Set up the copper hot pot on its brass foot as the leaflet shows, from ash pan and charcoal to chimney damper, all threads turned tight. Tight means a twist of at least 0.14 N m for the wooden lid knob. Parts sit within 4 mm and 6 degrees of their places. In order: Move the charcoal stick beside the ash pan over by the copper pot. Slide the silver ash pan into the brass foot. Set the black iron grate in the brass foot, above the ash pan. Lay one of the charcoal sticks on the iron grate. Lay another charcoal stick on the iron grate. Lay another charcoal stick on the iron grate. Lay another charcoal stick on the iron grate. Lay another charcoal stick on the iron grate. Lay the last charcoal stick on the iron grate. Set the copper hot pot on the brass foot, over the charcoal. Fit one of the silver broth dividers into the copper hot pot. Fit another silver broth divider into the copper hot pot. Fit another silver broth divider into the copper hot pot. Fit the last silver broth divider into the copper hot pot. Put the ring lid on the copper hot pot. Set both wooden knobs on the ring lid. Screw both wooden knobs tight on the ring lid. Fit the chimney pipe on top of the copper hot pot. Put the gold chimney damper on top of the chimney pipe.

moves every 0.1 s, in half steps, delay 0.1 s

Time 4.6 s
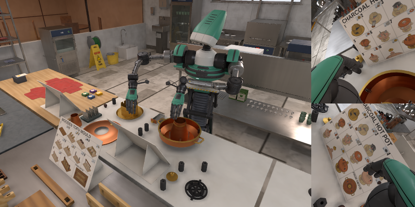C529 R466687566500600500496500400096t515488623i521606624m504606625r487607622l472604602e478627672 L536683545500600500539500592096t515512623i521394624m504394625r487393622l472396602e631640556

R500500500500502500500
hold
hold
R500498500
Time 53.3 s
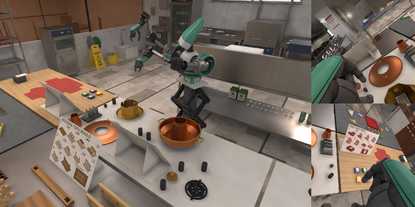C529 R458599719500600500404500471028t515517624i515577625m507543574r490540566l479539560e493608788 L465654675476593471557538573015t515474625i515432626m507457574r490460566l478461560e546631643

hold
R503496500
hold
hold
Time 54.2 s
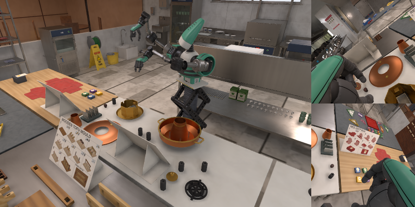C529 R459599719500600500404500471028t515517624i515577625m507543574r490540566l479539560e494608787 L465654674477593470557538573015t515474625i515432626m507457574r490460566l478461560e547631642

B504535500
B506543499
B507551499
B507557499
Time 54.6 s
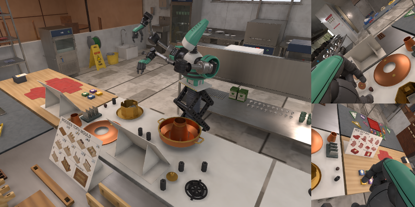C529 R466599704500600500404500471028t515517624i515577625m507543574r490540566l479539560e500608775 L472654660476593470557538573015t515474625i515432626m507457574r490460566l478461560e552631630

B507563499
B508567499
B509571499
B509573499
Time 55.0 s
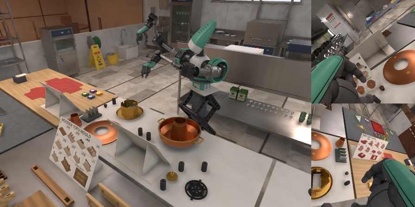C529 R477599680500600500404500471028t515517624i515577625m507543574r490540566l479539560e511608752 L483654636476593471558538573015t515474625i515432626m507457574r490460566l478461560e563631607

B509574499
R500500500 B509573500
B509571500
B508568499
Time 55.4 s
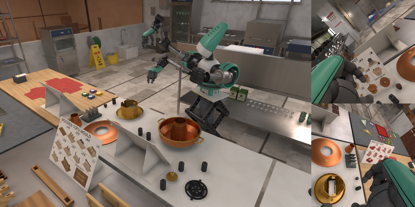C529 R490599652500600500404500471028t515517624i515577625m507543574r490540566l479539560e523608725 L496654608476593471558538573015t515474625i515432626m507457574r490460566l478461560e575631580

B508565499
B507560499
B506553499
B505545500
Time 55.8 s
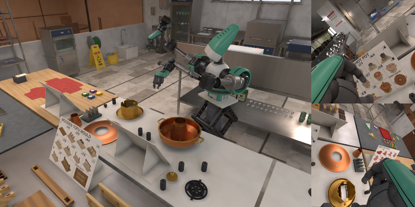C529 R501599629500600500404500472028t515517624i515577625m507543574r490540566l479539560e535608701 L507654585476593471558538572015t515474625i515432626m507457574r490460566l478461560e587631555

B505537500
B504529500
B502520499
B501511500
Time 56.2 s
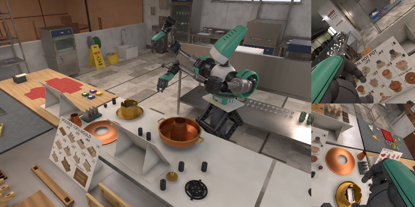C529 R507599616500600500404500472028t515517624i515577625m507543574r490540566l479539560e542608686 L513654571476593471558538572015t515474625i515432626m507457574r490460566l478461560e593631540

hold
hold
hold
hold
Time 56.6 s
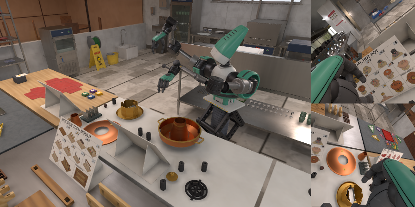C529 R507599615500600500404500472028t515517624i515577625m507543574r490540566l479539560e543608683 L513654571476593471558538572015t515474625i515432626m507457574r490460566l478461560e595631538

hold
hold
hold
hold
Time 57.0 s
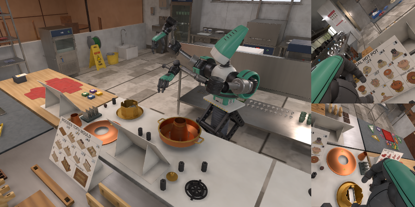C529 R508599614500600500404500472028t515517624i515577625m507543574r490540566l479539560e543608683 L514654570476593471558538572015t515474625i515432626m507457574r490460566l478461560e594631538

hold
R500504500e496508496 L500504500e497512500
R500512497e486526489 L500514500e493536499
R499526496e480544483 L499528499e489562500
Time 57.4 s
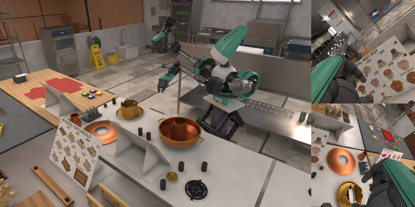C529 R507600615500600500404500472028t515517624i515577625m507543574r490540566l479539560e543608683 L513655571476593471558538572015t515474625i515432626m507457574r490460566l478461560e594631538

R496538499e483550486 L499538499e486578500
R494550500501500499500e489552494 L499550499e484588499
R497556500e492552503 L499558499e484588499
R500554500e493548504 L500556500500500500500e487572496
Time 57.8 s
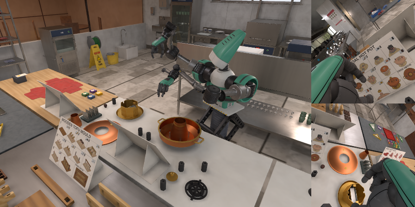C529 R506610614500600501404500472028t515517624i515577625m507543574r490540566l479539560e539621681 L513666570476593471558537572015t515474625i515432626m507457574r490460566l478461560e591651537

R501546499e494544503 L500546500e489548494
R500542500e496542501 L500542500e489532492
R500546500e494544503 L500546500e491528489
R500546500e493542501 L500544500501500499500e491526489
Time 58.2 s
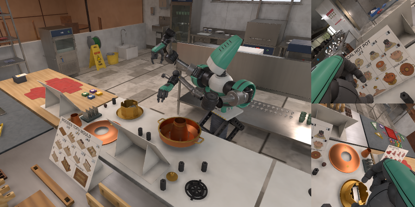C529 R506619614500600501404500472028t515517624i515577625m507543574r490540566l479539560e538628682 L513674570476593471558537572015t515474625i515432626m507457574r490460566l478461560e589658536

R500540500e494538500 L500538500e491522489
R500538500e494538500 L501540499e490522490
R500542500e496540501 L501542499e490522490
R500544500e494542503 L500544500e490524490
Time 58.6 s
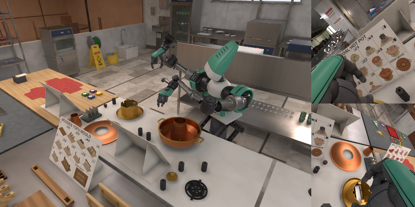C529 R506628614500600500404500472028t515517624i515577625m507543574r490540566l479539560e536636682 L513684570477593472558537573015t515474625i515432626m507457574r490460566l478461560e588663534

R501544501e496542501 L500542500e489524492
R501540501e494540500 L500540500e489524492
R503538500e496540499 L500538500e490524493
R503538500e497538500 L501538501e490522493
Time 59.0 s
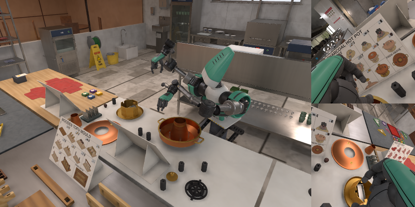C529 R506637614500600501404500472028t515517624i515577625m507543574r490540566l479539560e535645683 L513693570477593472558537572015t515474625i515432626m507457574r490460566l478461560e586668532

R504538501e497540500 L503536500e490522493
R506530503e497538497 L503528500e490522493
R504516504e500526497 L501516501499500501500e493514496
R506504503499500501500 L503504503e497502500
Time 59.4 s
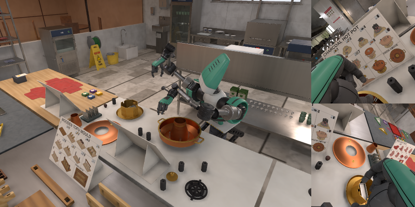C529 R507644615500600500404500472028t515517624i515577625m507543574r490540566l479539560e535653683 L513699570477593471558537572015t515474625i515432626m507457574r490460566l478461560e584673530

hold
R504498501 L504498501
hold
hold
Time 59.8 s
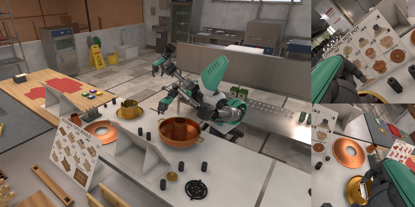C529 R508644615499600500404499472028t515517624i515577625m507543574r490540566l479539560e535655683 L514699571476593471558538572015t515474625i515432626m507457574r490460566l478461560e583673530

L508506472501508499500e518494467
L519508443503516497500e540498427
L533510415506524494500e564510395
L539512401507530493500e584522383
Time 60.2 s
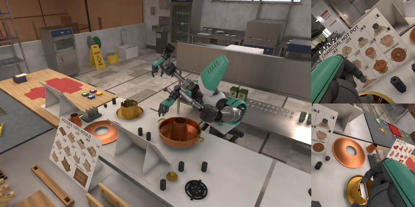C529 R507644615500600500404499472028t515517624i515577625m507543574r490540566l479539560e535655683 L516700564475593474564536568015t515474625i515432626m507457574r490460566l479461560e587672523

L539512392507532493500e602526384
L539512395506534491500
L539514395506532491500
L539512395506532491500
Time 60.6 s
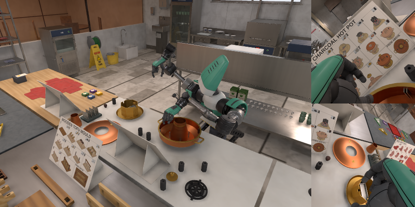C529 R507644615500600500404500472028t515517624i515577625m507543574r490540566l479539560e535655683 L525703540475596485581529551015t515474625i515432626m507457574r490460566l479461560e613680496

L539512392506532491500
L539512392503532491500e621528459
L539512392503532491500e613522473
L539514395503532491500e603524483
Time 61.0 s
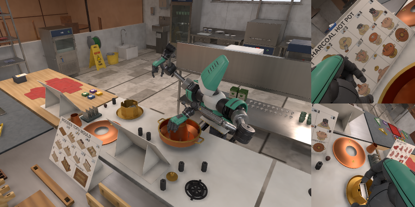C529 R507644615500600500404499472028t515517624i515577625m507543574r490540566l479539560e535655683 L532705521478597492591524534015t515474625i515432626m507457574r490460566l479461560e632685488

L539514395503532491500e586522492
L537512394501532490500e569514498
L537512394501532490500
R500500500 L539512395500532492500
